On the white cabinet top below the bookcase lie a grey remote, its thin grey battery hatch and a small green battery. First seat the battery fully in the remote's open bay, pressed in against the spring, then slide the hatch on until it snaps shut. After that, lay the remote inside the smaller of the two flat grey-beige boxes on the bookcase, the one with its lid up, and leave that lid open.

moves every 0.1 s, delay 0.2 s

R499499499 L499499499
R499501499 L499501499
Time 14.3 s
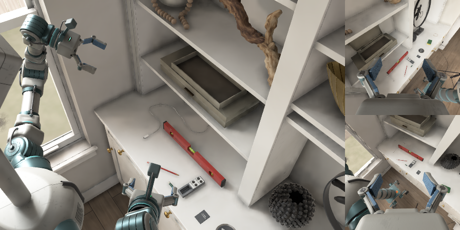C548 R486679359509561579598509481096e502710276 L439662467588546490480516403096e362705501

R499506499e504510505 L499506499e506510501
R499513500e507518509 L499513500e511519502
R500520501e506523507 L500520500e509524502
R500523500e504525503 L500523500e505525502
R499521499e503523503 L499521500e505524502
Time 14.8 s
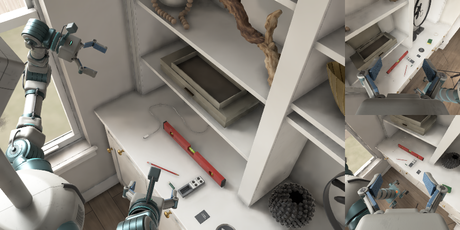C548 R486685360509561579598509481096e504717278 L440669467588546490480516403096e364712502

R498518499e503521504 L498518499e505521501
R498519499e504522505 L498519498e505522501
R499521499e504523505 L499521499e506523501
R499521500e504523505 L500521500e507523502
R499518500e504520504 L500518499e506520501
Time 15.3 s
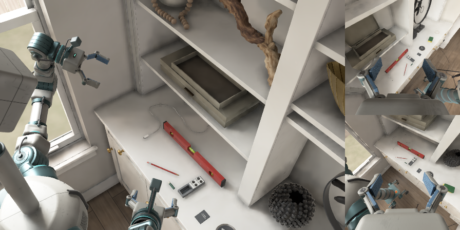C548 R486699360509561579598509481096e506730279 L440682468588546490480516403096e367725503

R499517499e504519504 L499517499e505519501
R498515499e504517505 L498514499e506517501
R498514499e504516505 L498513499e506516501
R498510499e504514506 L498511499e507514500
R498504499e504509508 L498505498e508509500
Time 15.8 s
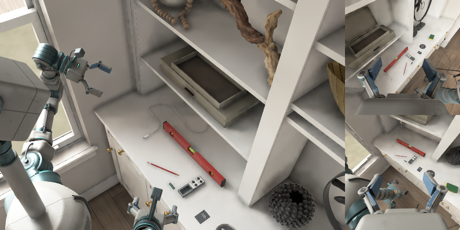C548 R486707360509561579598509481096e508740281 L440691467588546490480516403096e369735503

Le505504500
L498498499
hold
hold
R503506502499501500495 L503506499500499501496
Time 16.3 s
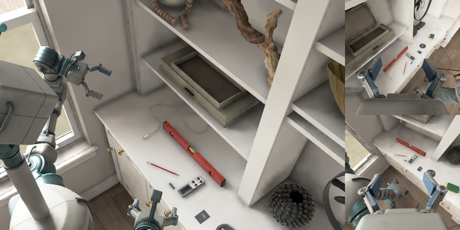C548 R486708359509561579598509481096e509742283 L439692467588546490480516403096e371737503

R508514505499503500490 L508514498499497502492
R515524509498505501500 L514525496499495502500
R520532512497507501495 L519535495498494503494
R523538514497508501500 L522541494498493504500
R525539514497508501496 L523542494498492505497
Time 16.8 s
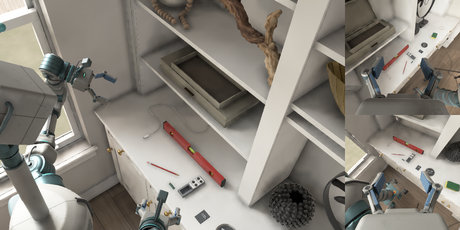C548 R494721365515564575596510472081e508748281 L447706466586550496488513402083e371742504

R526539513496508500500 L523542494497492505500
R527538514496508500495 L523543494497492504496
R528537514497508501500 L524543495498492504500
R529537514497508501495 L525542496498492505496
R528538514496509500500 L526541497498492505500
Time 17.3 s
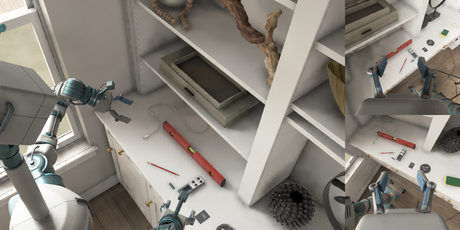C548 R508741373524569569591509459072e507757278 L460728464582557505501508400076e375749505

R526539515496509500495 L526541497498492504496
R523541514496509500500 L525541495498492504500
R521542513497510500494 L524541494497492504496
R518543512497510501500 L522542492497492504500
R516545510496510501500 L519544490498492504496
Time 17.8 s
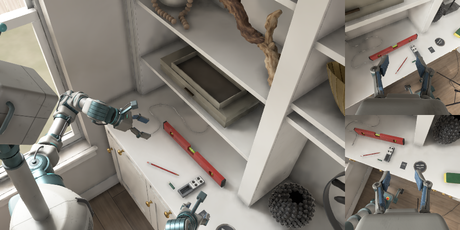C548 R522764381533574559583507444055e509765281 L475752462575564515516504401063e387757504

R515546510495510500500 L516544488498492505500
R515545510495510500500 L513545487498491505500
R517544510496511501500e504517515 L511546487498491505500e522518490
R518544511496510501500e504517516 L509546486497491505497e520519489
R518541511496509500500 L510545486497491505500e522522487
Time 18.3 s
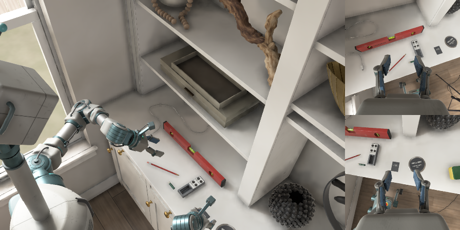C548 R533792388542580544569503428055e510775288 L485780455565572524533501406057e400767500

R517538510496509500500 L512545487498492504500e522523485
R513528507497507500500 L514545488498492504500e521524483
R508517505498505500500 L515544488497491505500e521522482
R503507503 L515542487497492505500
L514538488498493504500
